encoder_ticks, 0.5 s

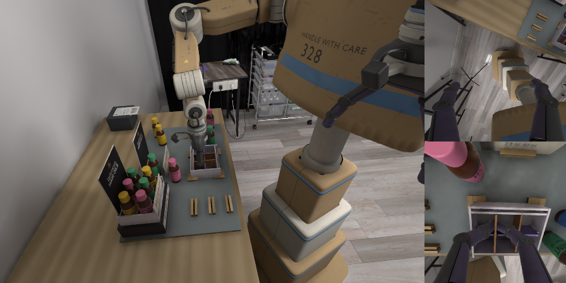R joints 85 21 -122 92 -59 -6 -86, 362 -218 49, -2 -3 -100, -40 -92 4, 0, tips 0 -7 145, 0 7 146. L joints 137 31 -96 137 -70 40 -68, 242 192 376, 0 0 -100, 0 -100 0, 126, tips 0 75 146, 0 -74 147. Torso joints 645. Base. Camera 564 300 591, -34 -70 -63, -88 47 -4
3014,2282,662,3089,1382,1984,1074,0,0,-7,145,0,7,146,3605,2400,956,3612,1246,2504,1269,126,0,75,146,0,-74,147,645,0,0,2048

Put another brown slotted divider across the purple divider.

3007,2280,660,3081,1387,1981,1070,0,0,-6,144,0,5,145,3605,2400,956,3612,1246,2504,1269,126,0,75,146,0,-74,147,645,0,0,2048
